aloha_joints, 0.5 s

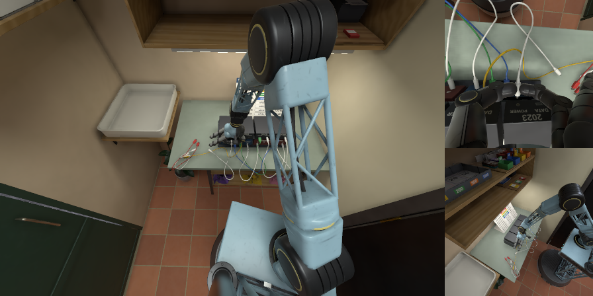R joints -37 38 -7 114 19 28 -91, 562 329 105, -2 8 -100, -26 96 8, 3, tips 0 -15 157, 30 124 157, 0 11 160, -30 124 158. Torso joints 601. Base. Camera 8 224 900, 53 16 -83, 28 -96 0
[-0.644, 0.665, -0.125, 1.994, 0.339, 0.490, -1.594, 0.02, 0.000, -0.015, 0.157, 0.030, 0.124, 0.157, 0.000, 0.011, 0.160, -0.030, 0.124, 0.158, 0.601, 0.000, 0.000, 0.000]

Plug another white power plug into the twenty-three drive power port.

[-0.638, 0.689, -0.125, 1.952, 0.333, 0.507, -1.590, 0.00, 0.000, 0.002, 0.146, 0.030, 0.125, 0.157, 0.000, -0.017, 0.139, -0.030, 0.125, 0.157, 0.601, 0.000, 0.000, 0.000]
